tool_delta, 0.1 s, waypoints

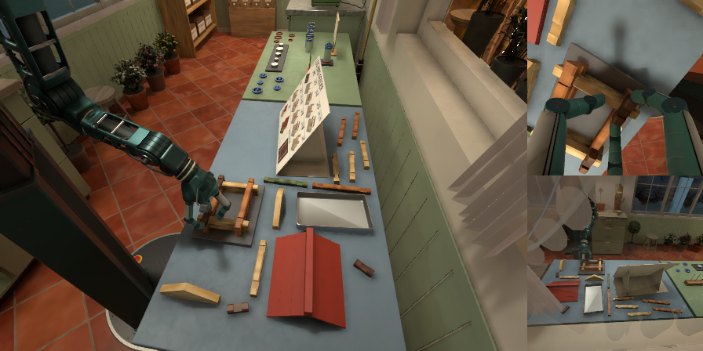R -166 597 431, 10 99 -8, -98 12 17, 48, tips 0 -26 149, 31 18 152, -31 18 152. Base. Camera 666, -2 71 70, 100 3 0

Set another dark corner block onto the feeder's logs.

R500501500500500500517t500485504i505503501m495503501 B500500500
